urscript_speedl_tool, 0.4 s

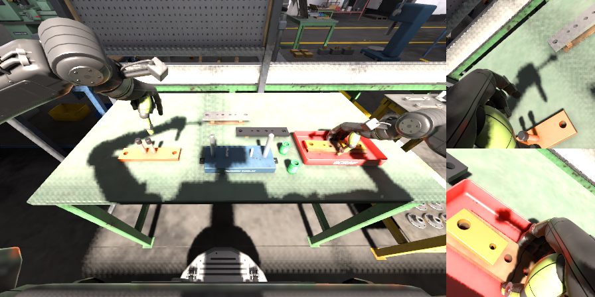R 429 418 388, -12 99 0, -7 -1 100, 51, tips 18 16 125, 21 83 125, 4 81 125, -12 80 121, -27 78 109. L -194 264 348, 0 100 0, 1 0 -100, 49, tips 15 -3 124, 15 -91 125, 6 -44 74, -10 -40 66, -21 -39 60. Base. Head 0 48. Camera 437, 0 74 67, 100 0 0

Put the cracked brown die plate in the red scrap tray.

speedl(in_tool([0.000, -0.001, 0.010, 0.02, 0.00, 0.00]), a=5) # right
rq_move(103) # right
set_thumb([-0.003, -0.133, 0.049]) # right
set_index([0.002, 0.081, 0.015]) # right
set_middle([-0.002, 0.051, 0.011]) # right
set_ring([0.001, 0.024, 0.002]) # right
set_little([0.000, 0.010, 0.000]) # right
speedl(in_tool([-0.001, 0.001, 0.000, 0.00, 0.00, 0.00]), a=5) # left
rq_move(125) # left
set_thumb([0.000, 0.000, 0.000]) # left
set_index([0.000, 0.000, 0.000]) # left
set_middle([0.000, 0.000, 0.000]) # left
set_ring([0.000, 0.000, 0.000]) # left
set_little([0.000, 0.000, 0.000]) # left
set_base([0.000, 0.000, 0.000])
set_head([0.00, 0.00])
